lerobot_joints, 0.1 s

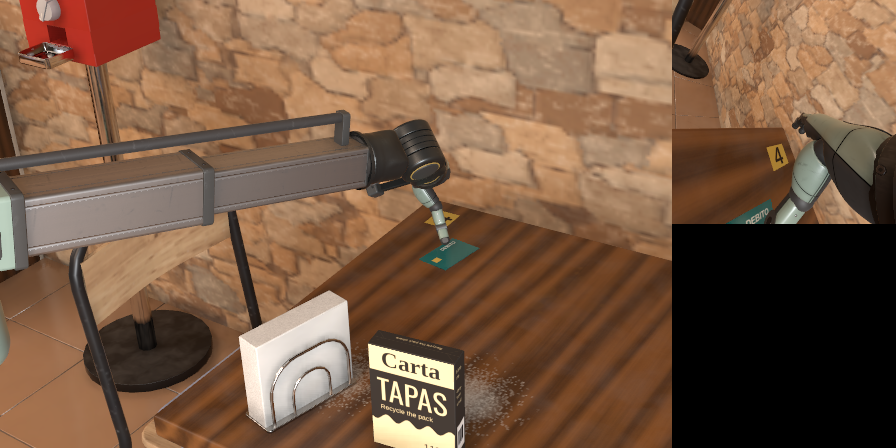R joints -67 82 221 221 39 -50 -84, 327 906 28, 19 29 -94, -62 77 11, 96, tips 16 -37 107, 21 130 107, 4 130 109, -13 131 105. Torso joints 577. Camera 1129 -409 867, -54 69 -48, 81 58 -7
{"j1.pos": -67.4, "j2.pos": 81.5, "j3.pos": 221.2, "j4.pos": 221.1, "j5.pos": 38.8, "j6.pos": -49.6, "j7.pos": -84.1, "grip.pos": 100, "thumb_x.pos": 15.5, "thumb_y.pos": -36.6, "thumb_z.pos": 106.5, "index_x.pos": 21.3, "index_y.pos": 129.8, "index_z.pos": 106.8, "middle_x.pos": 3.8, "middle_y.pos": 130.4, "middle_z.pos": 108.5, "ring_x.pos": -12.7, "ring_y.pos": 130.5, "ring_z.pos": 104.7, "t1.pos": 576.8}

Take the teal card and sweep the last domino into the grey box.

{"j1.pos": -67.5, "j2.pos": 80.5, "j3.pos": 228.5, "j4.pos": 228.5, "j5.pos": 39.4, "j6.pos": -48.9, "j7.pos": -85.2, "grip.pos": 100, "thumb_x.pos": 15.8, "thumb_y.pos": -36.6, "thumb_z.pos": 106.5, "index_x.pos": 21.0, "index_y.pos": 129.2, "index_z.pos": 107.6, "middle_x.pos": 3.8, "middle_y.pos": 130.5, "middle_z.pos": 108.6, "ring_x.pos": -12.6, "ring_y.pos": 131.3, "ring_z.pos": 104.4, "t1.pos": 576.9}
